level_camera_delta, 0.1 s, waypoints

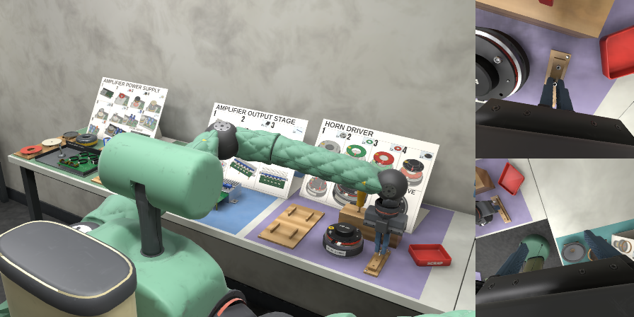R 595 493 901, 0 100 0, 82 0 -57, 110. L 420 787 1137, 0 100 0, 85 0 -53, 8. Camera 828, 0 40 92, 100 0 0

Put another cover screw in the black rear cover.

R500500500 L490448510500501499497
